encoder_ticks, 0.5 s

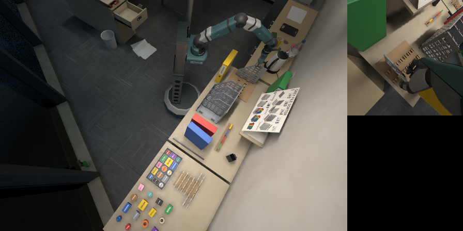R joints 3 42 80 59 112, 663 -6 1087, 26 54 -80, -34 -72 -60, 15, tips 17 46 122, 23 75 99, 4 76 105. Torso joints 761. Base. Camera -101 -1117 2286, -1 37 -93, 100 9 3
2082,2521,2954,2717,3327,15,17,46,122,23,75,99,4,76,105,761,0,0,2048

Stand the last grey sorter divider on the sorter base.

2081,2559,2969,2664,3328,15,17,46,122,23,75,99,4,77,105,761,0,0,2048
